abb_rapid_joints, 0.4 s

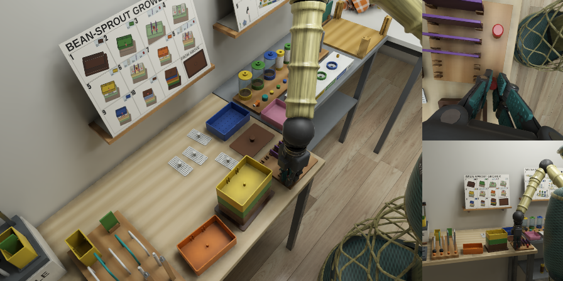R joints 123 21 37 133 -89 -41 47, 499 -65 845, 0 0 -100, -76 65 0, 13. Torso joints 641. Base. Camera 518 550 1767, 23 -59 -77, -96 -26 -8
MoveAbsJ [123.3,20.8,37.4,132.6,-89.3,-41.4,47.4], vmax, fine, tool0;
g_MoveTo 12.8;
Set_torso [641.0];
Set_base [0.0,0.0,0.0];

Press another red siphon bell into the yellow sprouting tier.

MoveAbsJ [128.9,23.8,41.7,131.6,-77.6,-46.1,45.4], vmax, fine, tool0;
g_MoveTo 0.0;
Set_base [0.1,0.0,0.0];
